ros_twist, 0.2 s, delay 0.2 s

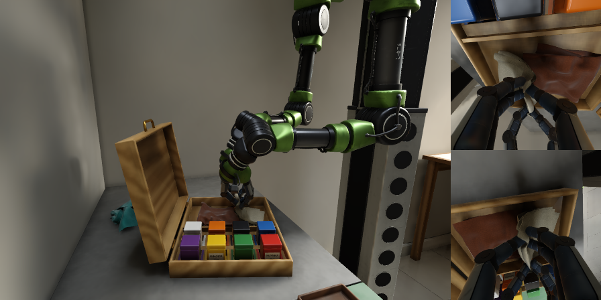R 426 80 82, -11 17 -98, -99 10 13, 0, tips 0 -8 144, 12 8 146, -12 7 146. L 431 157 82, -14 -29 -95, 96 -26 -6, 0, tips 0 7 144, 12 -8 146, -12 -7 146. Base. Camera 530 827 399, -8 -97 -22, -100 9 0

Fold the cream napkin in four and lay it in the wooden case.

right_twist: {linear: {x: 0.069, y: -0.005, z: -0.034}, angular: {x: -0.01, y: 0.20, z: 0.03}}
right_gripper: {position: 0.000}
right_thumb: {thumb_x: 0.000, thumb_y: 0.000, thumb_z: 0.000}
right_index: {index_x: 0.000, index_y: 0.000, index_z: 0.000}
right_middle: {middle_x: 0.000, middle_y: 0.000, middle_z: 0.000}
left_twist: {linear: {x: 0.070, y: -0.004, z: -0.032}, angular: {x: 0.01, y: 0.18, z: -0.06}}
left_gripper: {position: 0.000}
left_thumb: {thumb_x: 0.000, thumb_y: 0.000, thumb_z: 0.000}
left_index: {index_x: 0.000, index_y: 0.000, index_z: 0.000}
left_middle: {middle_x: 0.000, middle_y: 0.000, middle_z: 0.000}
cmd_vel: {linear: {x: 0.000, y: 0.000}, angular: {z: 0.00}}
